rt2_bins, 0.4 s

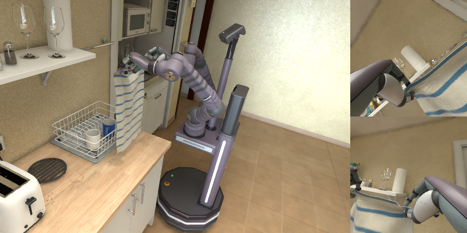R 334 474 553, 57 67 -47, 63 0 78, 0, tips 10 35 139, 15 46 142, 7 37 66, -9 36 58, -23 35 52. L 335 692 555, 76 17 -63, -64 0 -77, 0, tips 12 -34 140, 15 -46 142, 7 -37 66, -10 -37 57, -23 -35 52. Camera -257 1586 933, 28 -83 -48, -91 -39 15

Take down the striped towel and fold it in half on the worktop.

0 164 136 106 126 137 125 255 128 128 128 128 128 128 128 128 128 128 128 128 128 128 128 164 138 106 127 137 127 255 128 128 128 128 128 128 128 128 128 128 128 128 128 128 128
